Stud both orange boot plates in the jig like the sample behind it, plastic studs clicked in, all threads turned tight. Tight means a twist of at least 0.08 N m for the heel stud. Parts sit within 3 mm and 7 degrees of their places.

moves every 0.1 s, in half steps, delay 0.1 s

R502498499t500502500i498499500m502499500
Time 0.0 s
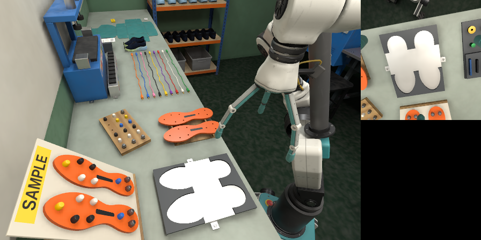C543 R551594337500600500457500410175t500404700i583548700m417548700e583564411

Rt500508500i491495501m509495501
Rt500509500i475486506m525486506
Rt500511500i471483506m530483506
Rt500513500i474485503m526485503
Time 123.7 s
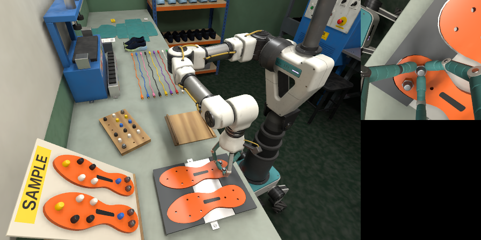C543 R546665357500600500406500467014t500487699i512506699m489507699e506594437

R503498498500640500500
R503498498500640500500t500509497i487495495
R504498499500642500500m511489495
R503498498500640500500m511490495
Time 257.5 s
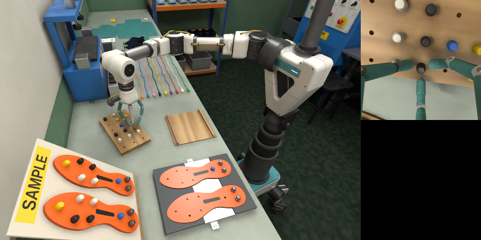C543 R452666418500600500475500597027t500480700i518510700m483510699e501600493

hold
hold
R503498501t500505500i495497500m503498501
hold
Rt500505500i495497500m504498500
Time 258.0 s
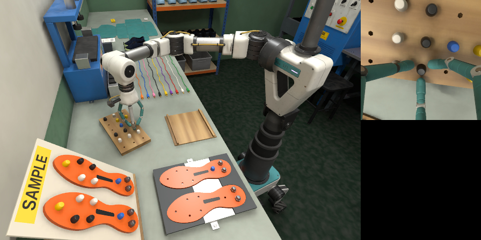C543 R452666418500600500475500597022t500483700i515508700m484509700e501600493

Rt500505500i495497500m505497500
Rt500505500i495497500m505497500
Rt500501500i499500500m501499500
Rt500504498i494497497m506497497
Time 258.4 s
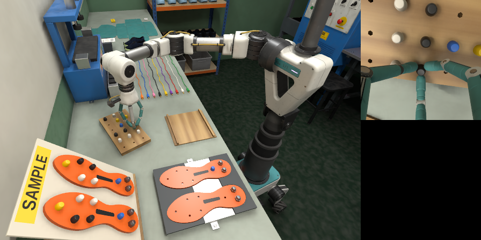C543 R452666418500600500475500597013t500488700i511506701m488507700e501600493

Rt500508497i488494495m511494495
Rt500509497
Rt500508497i489494496
R503492498m510494496
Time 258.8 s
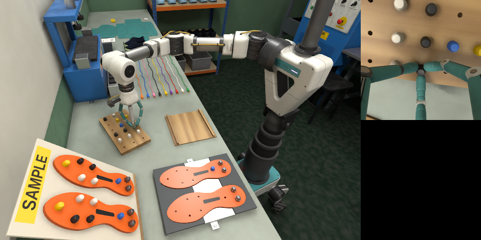C543 R452666418500600500475500597011t500489699i510506700m489507699e501600493

R503486498
R505472497t500507498
R507456496
R521446481
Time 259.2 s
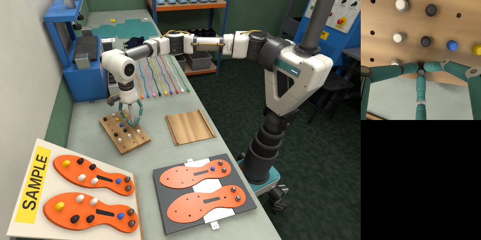C543 R452664418500600500475500597011t500489699i510506700m489507699e501599493

R544448458
R570460429
R595474405
R608484392
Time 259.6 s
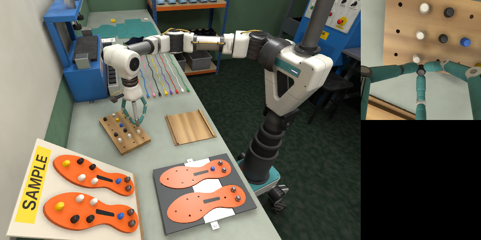C543 R460656410500600500475500597011t500489699i510506700m489507699e500596490

R617492386
R618494385
R618498385
R618498385
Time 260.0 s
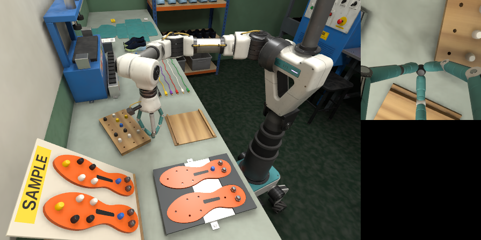C543 R479655391500600500475500597011t500489699i510506700m489507699e499597478

R618498385
R613498389499498498500
R603500398
R587502413
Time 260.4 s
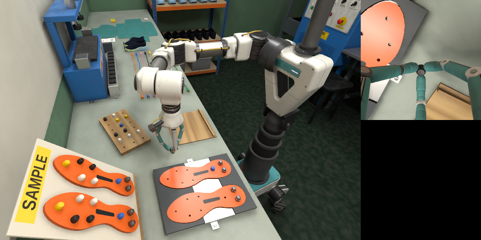C543 R499655371500600500474500597011t500489699i510506700m489507699e499597461

R573506430
R553510450
R533516471
R516514487
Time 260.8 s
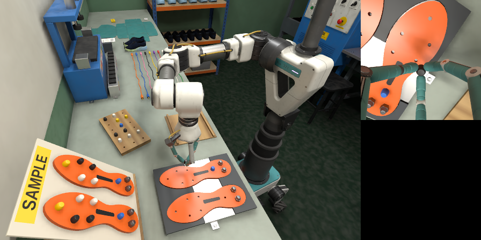C543 R511656360500600500474500597011t500489699i510506700m489507699e502598448

R507508496
R503502498498500501500
hold
hold
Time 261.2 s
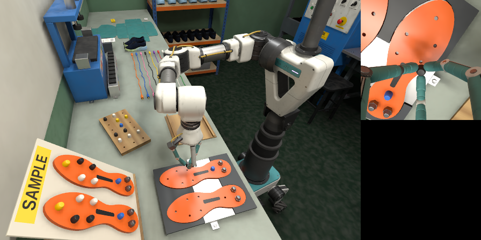C543 R512658359500600500474500597011t500489699i510506700m489507699e502599446

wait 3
R502502499
R502506499
R501512497
R501512497
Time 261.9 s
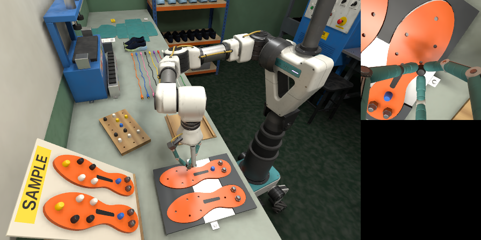C543 R512659359500600499474501597011t500489699i510506700m489507699e502599446

R502512499
R502512499
R503512501
R502512499
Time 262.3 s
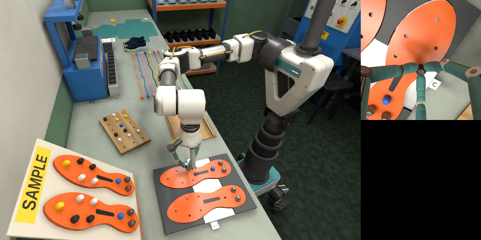C543 R511661358500600500474500597011t500489699i510506700m489507699e502600446

R503512498
R503512498
R504512499
R503512501
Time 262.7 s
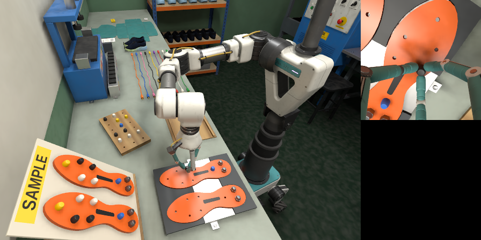C543 R511664358500600500474500597011t500489699i510506700m489507699e503602446

hold
hold
R502498499
hold
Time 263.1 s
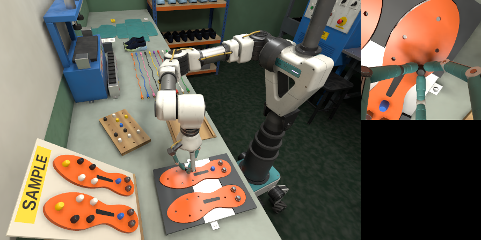C543 R511665358500600499474501597011t500489699i510506700m489507699e503602447

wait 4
R503500501t500511496i484491493m516491493
R503502501t500523490i469482484m531482484
R503504501t500537481i453473469m547473470
R502508499t500540479i450472466m550471466
R502512499t500538480
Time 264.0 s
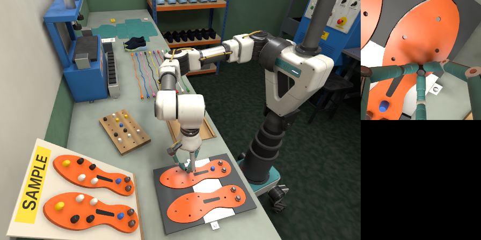C543 R511665358500600499474501597009t500490698i510505699m490507699e503602447

R503518501
R503524501t500537481
R503528501
R501530502t500538480m549470467
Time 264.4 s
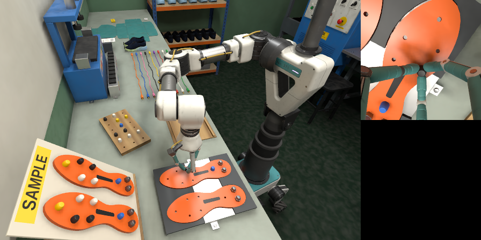C543 R511666358500600499474501597008t500491697i510505698m490507698e503603447

R500532500
hold
hold
R501518502
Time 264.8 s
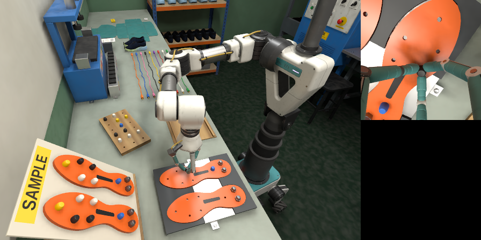C543 R511666358500600499474501597008t500491697i510505698m490507698e503603447

R503508501
R503500501
R503496501
R503496501
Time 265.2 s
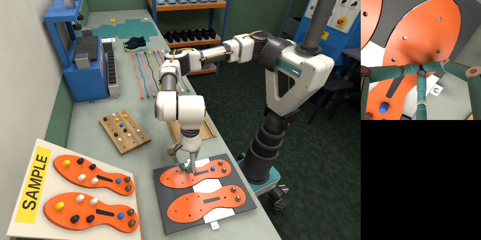C543 R511666358500600500474500597008t500491697i510505698m490507698e503603446

hold
hold
hold
Rt500520492i473485487m527484487
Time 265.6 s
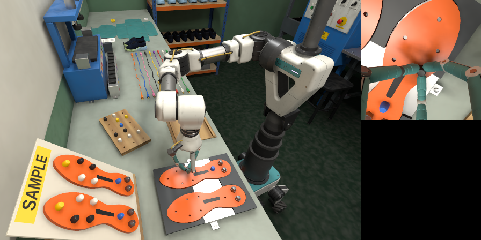C543 R511666358500600500474500597008t500491697i509505698m490507698e503603446

Rt500501500i500500501m500500501
R503498501t500499500i501500500m499500500
Rt500499499i501500499m499501499
Rt500499499i501501499m499501499
Rt500499500i501501500m499501500
Rt500494501i505504500m496502500
Rt500492502m496502501
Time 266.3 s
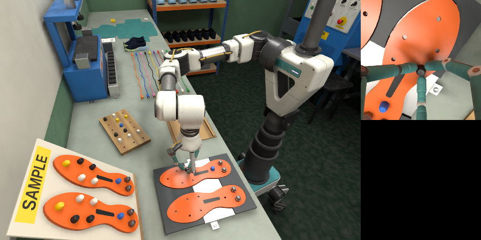C543 R511666358500600500474500597016t500486697i513507699m487509699e503603447

Rt500495502m496501501
Ri501501501
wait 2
R502494499
R502486499
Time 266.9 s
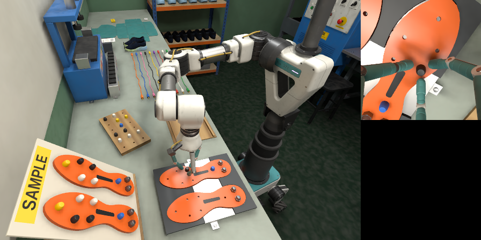C543 R511665358500600499474500597027t500480699i517510700m483510700e503603447

R499472503
R494456506
R476450521t500499500
R448454542
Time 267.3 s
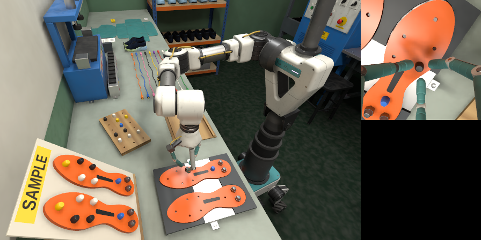C543 R511661359500600499474501597027t500480699i517510700m483510700e502601447

R419466566
R395478584
R381488596
R375494600
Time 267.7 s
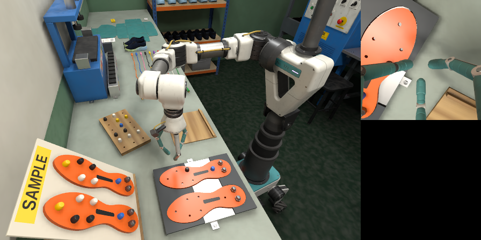C543 R496655370500600499474501597028t500479700i517510700m483510700e500597457

R373498601503500501500
R373498601
R373498601
R373498601
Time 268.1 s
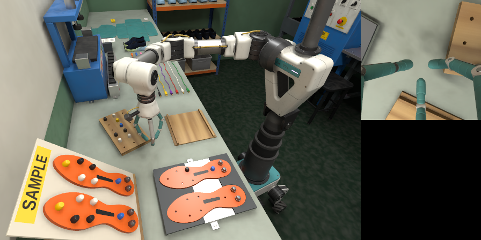C543 R473655388500600500474500597028t500479700i517510700m483510700e498596471

R380498597
R391500589
R408504575
R424508563
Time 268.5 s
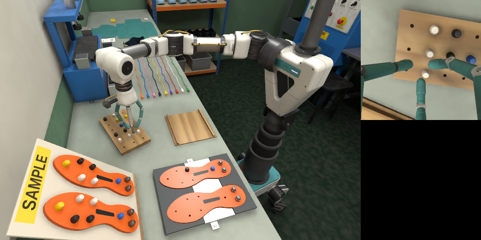C543 R453655405501600500474500597028t500479700i517510700m483510700e499595479

R447512543
R471516524
R489516509
hold
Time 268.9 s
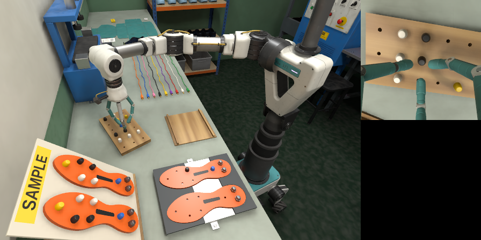C543 R443658412500600500474500597028t500479700i517510700m483510700e499595481

hold
hold
hold
R503508498
R503520498
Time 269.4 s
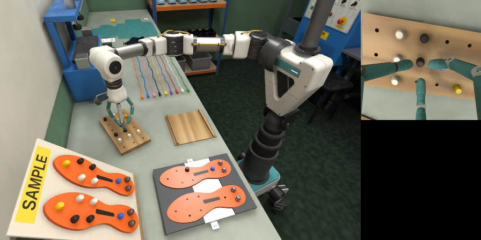C543 R443659412500600500474500597028t500479700i517510700m483510700e499596481

R503530498
R503532498
R503526498
R503518498
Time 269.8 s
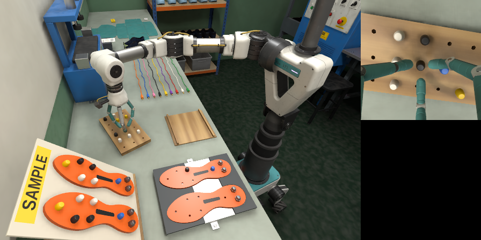C543 R443663412500600501474500597028t500479700i517510700m483510700e499598481

R502508499
hold
hold
hold
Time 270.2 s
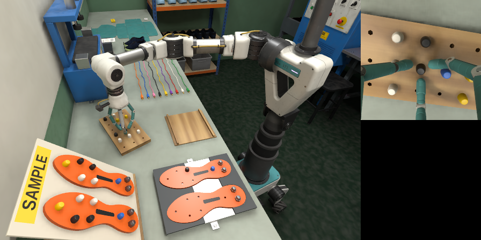C543 R443666412500600500474500597028t500479700i517510700m483510700e499599481

Rt500503500i497498500m502498500
Rt500505500i495497500m504497500
Rt500505500i495497500m505497500
Rt500505500i495497500m505498500
Rt500505500i495497500m505498500
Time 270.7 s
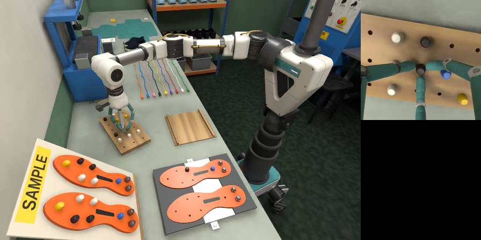C543 R443666412500600500474500597018t500484700i513507700m486508700e499599481

Rt500505500i495497500m505497500
Rt500503499i495497498m504497498
Rt500506497i490494495m509494496
Rt500508497i488493495m511493495
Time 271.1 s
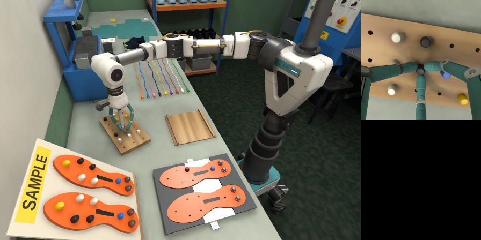C543 R443666412500600500474500597012t500487700i510506701m489507700e499599481

Rt500508497i490494496m511494496
hold
R504492499
R504482499
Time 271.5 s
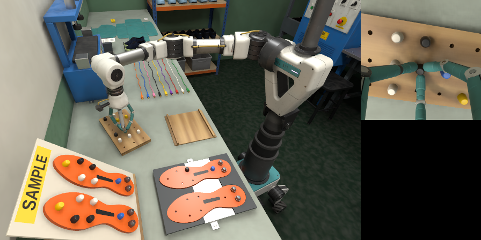C543 R443666412500600500474500597011t500488699i510505700m489506700e499599481

R505464497
R512450492
R532446472
R556452451
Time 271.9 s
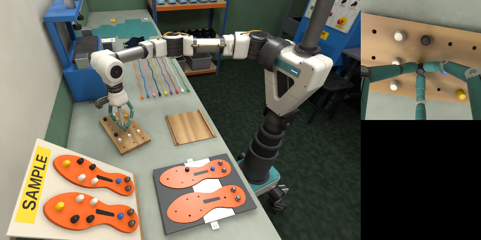C543 R443662412500600500474500597011t500488699i510505700m489506700e499597481

R583466423500500500500
R601478406
R614490397
R616494396
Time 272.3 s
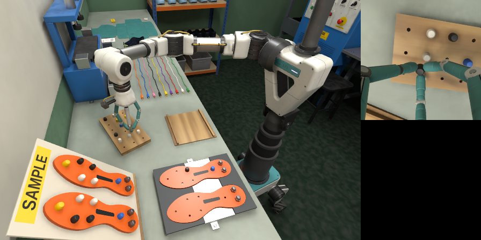C543 R455655401500600500474500597011t500488699i510505700m489506700e499595478

R618496395
R615496395
R615498395
R613498396
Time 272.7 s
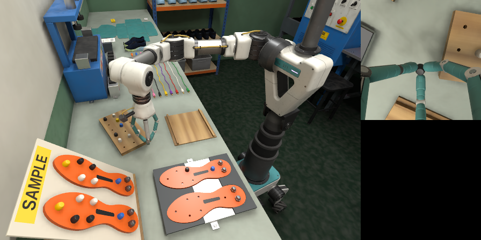C543 R475655383500600500474499597011t500488699i510505700m489506700e499596467

R609500403499502498500t500507498i489495496
R597502414
R580504430
R563506443
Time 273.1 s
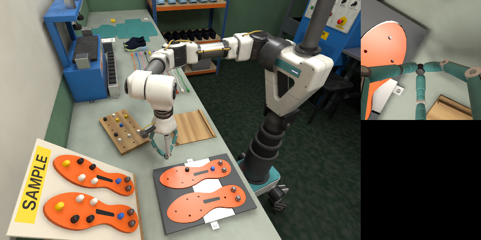C543 R493655366500600500475500597011t500488699i509506700m489506700e501596453

R540510463
R523514480
R509512492498500501500
hold
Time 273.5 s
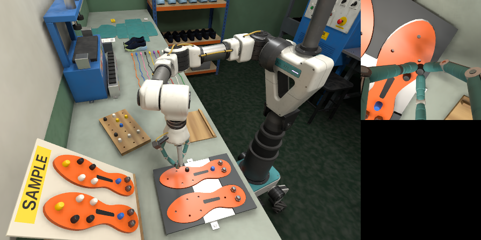C543 R501657358500600500475500597011t500488699i509506700m489506700e502597446

Ri490494496m512495495
hold
R503498501
hold
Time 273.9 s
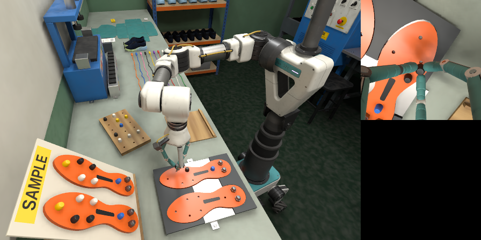C543 R502658358500600500475500597011t500488699i510505700m490506699e502598446

hold
hold
R503500501m510494496
hold
hold
